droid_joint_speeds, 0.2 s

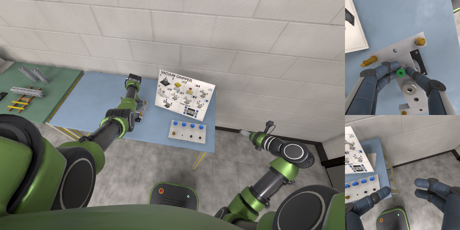R joints 35 -12 137 52 -102 75, 443 -330 332, 59 -13 -80, -20 -98 1, 44, tips 0 -31 129, 12 30 131, -12 30 131. L joints 12 39 41 -22 -106 -43, 623 369 129, 8 -6 -99, -87 48 -10, 11, tips 0 14 145, 12 -14 146, -12 -14 146. Torso joints 828. Base. Camera 100 12 969, 51 9 -85, 18 -98 0

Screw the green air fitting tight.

[0.00, 0.00, 0.00, 0.00, 0.00, 0.00, 0.65, 0.000, 0.000, 0.000, 0.000, 0.000, 0.000, 0.000, 0.000, 0.000, -0.07, -0.42, 0.72, -0.49, 0.84, -1.92, 1.00, 0.000, 0.000, 0.000, 0.000, 0.000, 0.000, 0.000, 0.000, 0.000, 0.000, 0.000, 0.000, 0.00]
